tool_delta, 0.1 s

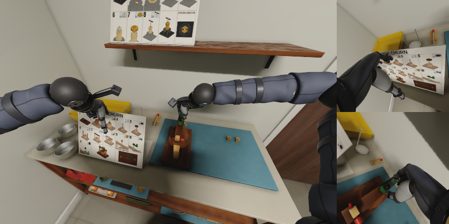R 66 371 432, -2 100 9, -30 -9 95, 16, tips 15 25 124, 15 69 125, 6 43 74, -9 40 66, -22 39 59. L -270 332 349, 0 100 0, 41 0 -91, 96, tips 15 13 123, 24 -106 124, 6 -106 125, -10 -40 66, -21 -39 59. Base. Camera 648, 0 63 78, 100 0 0

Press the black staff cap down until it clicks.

R500499495490500500501t500500500i500500500m500500500r500500500l500500500 L500500500t500500500i500501500m500500500r500500500l500500500 B500500500
